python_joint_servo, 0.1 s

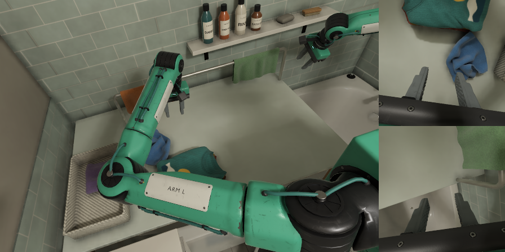R joints 108 42 -117 96 -97 54 -31, 708 -227 222, 43 10 -90, 90 -5 43, 43. L joints 75 56 -64 96 78 -107 34, 608 394 248, 2 9 -100, 2 100 9, 45. Torso joints 697. Base. Camera 4 440 820, 66 -10 -74, -29 -95 -13
right.servo_j([1.890, 0.739, -2.040, 1.683, -1.691, 0.950, -0.541])
right.gripper.move(0.043)
left.servo_j([1.317, 0.985, -1.115, 1.677, 1.362, -1.864, 0.600])
left.gripper.move(0.045)
torso.move(0.697)
base.move(0.000, 0.000, 0.000)

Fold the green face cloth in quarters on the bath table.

right.servo_j([1.893, 0.727, -2.034, 1.668, -1.679, 0.957, -0.546])
left.servo_j([1.369, 0.940, -1.178, 1.678, 1.373, -1.846, 0.502])
base.move(0.000, 0.000, -0.001)
